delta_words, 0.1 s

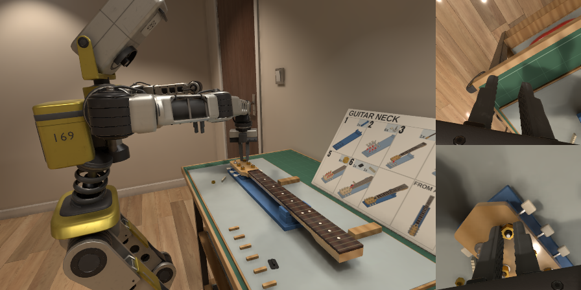R 88 327 995, 0 100 -1, 99 0 -17, 13. L -109 238 1205, 0 100 1, 88 0 -48, 25. Base. Camera 402, -2 26 97, 100 8 0

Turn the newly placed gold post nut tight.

R right 0 cw 27 close 13 L right 0 B500500500
